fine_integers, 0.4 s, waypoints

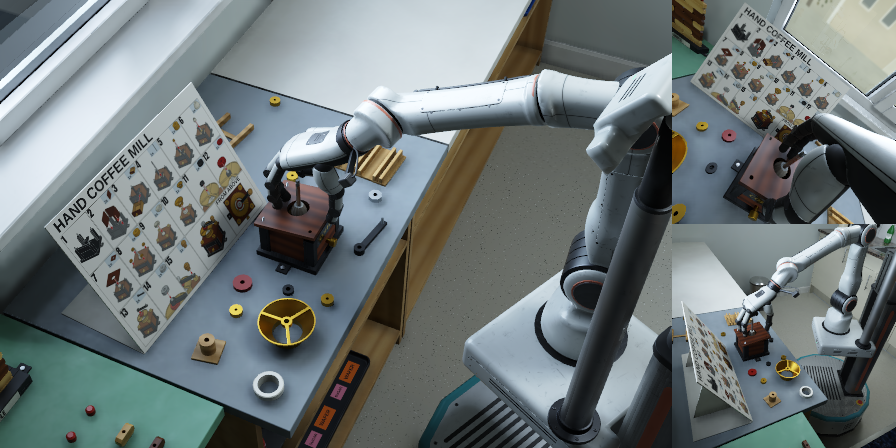R 526 282 117, 2 3 -100, 90 44 3, 84, tips 21 13 177, 33 120 179, 9 115 177, -14 61 80, -32 59 73. Base. Camera -440 980 1389, 52 -42 -74, -63 -78 -1
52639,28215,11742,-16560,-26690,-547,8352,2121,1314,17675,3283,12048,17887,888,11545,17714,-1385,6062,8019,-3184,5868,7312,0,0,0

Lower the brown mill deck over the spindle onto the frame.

52889,28345,11875,-16569,-26738,-634,11468,2111,-198,17608,3401,13338,17792,890,13333,17778,-1436,5740,8991,-3025,5549,8022,22,14,0
